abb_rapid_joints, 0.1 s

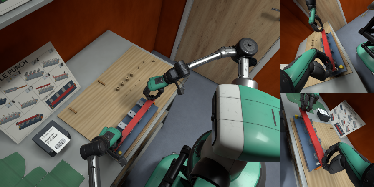R joints 138 71 -121 135 85 -51 29, 424 -142 966, 0 1 -100, 79 62 1, 20, tips 14 29 124, 24 65 125, 6 64 125, -10 43 56, -22 42 51. L joints 124 71 -110 118 123 -60 -43, 427 167 966, 0 -1 -100, -14 99 -1, 21, tips 15 -28 124, 24 -63 126, 6 -63 125, -10 -42 57, -22 -42 51. Torso joints 206. Base. Camera 228 394 1813, 25 -50 -83, -83 -55 8
T_ROB_R: MoveAbsJ [137.6,71.3,-121.3,135.3,84.6,-51.1,28.8], vmax, fine, tool0;
T_ROB_R: g_MoveTo 20.2;
T_ROB_R: Set_thumb [14.1,28.9,124.1];
T_ROB_R: Set_index [23.8,64.6,125.3];
T_ROB_R: Set_middle [5.8,63.6,125.0];
T_ROB_R: Set_ring [-10.0,43.0,56.0];
T_ROB_R: Set_little [-21.7,41.5,51.2];
T_ROB_L: MoveAbsJ [123.8,70.7,-109.7,117.6,122.9,-59.9,-43.4], vmax, fine, tool0;
T_ROB_L: g_MoveTo 20.5;
T_ROB_L: Set_thumb [14.6,-27.7,124.1];
T_ROB_L: Set_index [24.0,-63.5,125.8];
T_ROB_L: Set_middle [5.7,-63.0,124.9];
T_ROB_L: Set_ring [-10.2,-41.7,56.9];
T_ROB_L: Set_little [-21.7,-41.5,51.4];
Set_torso [205.6];
Set_base [0.0,0.0,0.0];

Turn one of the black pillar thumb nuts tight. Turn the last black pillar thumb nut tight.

T_ROB_R: MoveAbsJ [133.6,65.2,-115.7,139.8,68.5,-66.1,67.7], vmax, fine, tool0;
T_ROB_R: g_MoveTo 5.5;
T_ROB_R: Set_thumb [17.7,42.8,120.3];
T_ROB_R: Set_index [22.9,58.5,123.1];
T_ROB_R: Set_middle [6.4,57.9,123.0];
T_ROB_R: Set_ring [-10.3,42.6,56.2];
T_ROB_R: Set_little [-21.2,41.3,51.4];
T_ROB_L: MoveAbsJ [118.6,62.5,-105.9,107.0,133.3,-73.5,-70.3], vmax, fine, tool0;
T_ROB_L: g_MoveTo 5.7;
T_ROB_L: Set_thumb [17.5,-37.7,121.1];
T_ROB_L: Set_index [22.7,-55.8,123.5];
T_ROB_L: Set_middle [5.8,-57.9,122.4];
T_ROB_L: Set_ring [-10.4,-41.9,56.7];
T_ROB_L: Set_little [-21.3,-41.1,51.6];
Set_torso [206.8];
Set_base [0.1,0.2,0.0];
